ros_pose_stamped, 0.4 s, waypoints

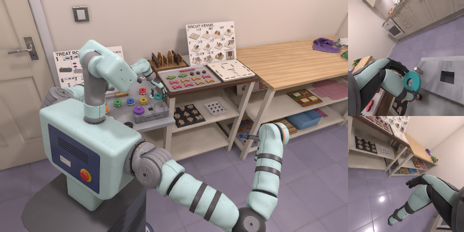R 430 -500 267, 0 0 -100, 100 0 0, 81, tips 13 -10 103, 18 89 104, 3 90 105. L 663 148 111, -1 -1 -100, -33 94 -1, 51, tips 13 -5 104, 20 -69 106, 5 -70 105. Base. Camera -288 -478 942, 67 35 -65, 52 -85 8
right_pose: {position: {x: 0.4304, y: -0.4996, z: 0.2670}, orientation: {x: -0.707, y: -0.707, z: 0.000, w: 0.001}}
right_gripper: {position: 0.0806}
right_thumb: {thumb_x: 0.0126, thumb_y: -0.0104, thumb_z: 0.1033}
right_index: {index_x: 0.0178, index_y: 0.0890, index_z: 0.1043}
right_middle: {middle_x: 0.0034, middle_y: 0.0896, middle_z: 0.1053}
left_pose: {position: {x: 0.6626, y: 0.1478, z: 0.1109}, orientation: {x: 0.169, y: -0.986, z: 0.007, w: 0.006}}
left_gripper: {position: 0.0514}
left_thumb: {thumb_x: 0.0130, thumb_y: -0.0053, thumb_z: 0.1045}
left_index: {index_x: 0.0197, index_y: -0.0692, index_z: 0.1056}
left_middle: {middle_x: 0.0052, middle_y: -0.0696, middle_z: 0.1049}
base: {forward: 0.0000, left: 0.0000, turn_left: 0.000}

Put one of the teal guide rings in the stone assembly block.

right_pose: {position: {x: 0.4302, y: -0.4992, z: 0.2673}, orientation: {x: -0.707, y: -0.707, z: 0.000, w: 0.002}}
right_thumb: {thumb_x: 0.0126, thumb_y: -0.0103, thumb_z: 0.1033}
left_pose: {position: {x: 0.6660, y: 0.1458, z: 0.1083}, orientation: {x: 0.173, y: -0.985, z: 0.006, w: 0.002}}
left_gripper: {position: 0.0366}
left_thumb: {thumb_x: 0.0130, thumb_y: -0.0133, thumb_z: 0.1045}
left_index: {index_x: 0.0197, index_y: -0.0651, index_z: 0.1056}
left_middle: {middle_x: 0.0052, middle_y: -0.0666, middle_z: 0.1049}
